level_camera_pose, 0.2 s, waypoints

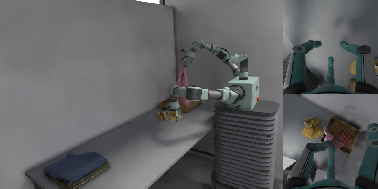R 409 230 2045, -47 86 22, 64 15 75, 62, tips 0 -6 145, 86 50 138, -9 8 145. L 215 598 1554, 0 100 0, -95 0 31, 56, tips 0 36 147, 31 -18 146, -31 -18 147. Base. Camera 1492, -2 24 97, 100 8 0
R602557761453586522564515575062t500500500i500500500m500500500 L554649639500600500405500531056t500500500i500500500m500500500 B500500500

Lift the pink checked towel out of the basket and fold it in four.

R606547757451584521568522570047t500509496m511491494
